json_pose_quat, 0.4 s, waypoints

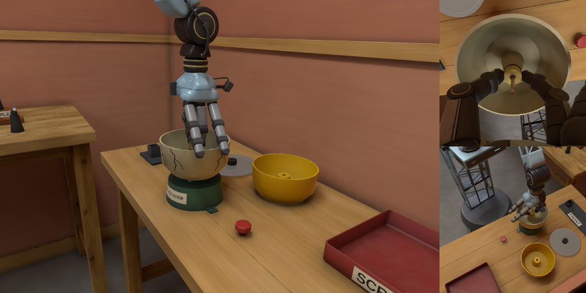R 700 0 165, -1 0 -100, -37 -93 1, 26, tips 0 -26 176, 30 126 156, 0 23 180, -30 126 156. Camera 225 -576 420, 66 67 -34, 72 -69 3
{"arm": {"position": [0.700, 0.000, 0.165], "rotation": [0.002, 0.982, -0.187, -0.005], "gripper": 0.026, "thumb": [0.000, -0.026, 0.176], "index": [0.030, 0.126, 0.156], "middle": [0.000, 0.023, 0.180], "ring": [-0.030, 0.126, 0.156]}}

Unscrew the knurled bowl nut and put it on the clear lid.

{"arm": {"position": [0.701, 0.000, 0.165], "rotation": [-0.001, 0.977, 0.212, -0.005], "gripper": 0.011, "thumb": [0.000, -0.019, 0.174], "middle": [0.000, 0.010, 0.175]}}
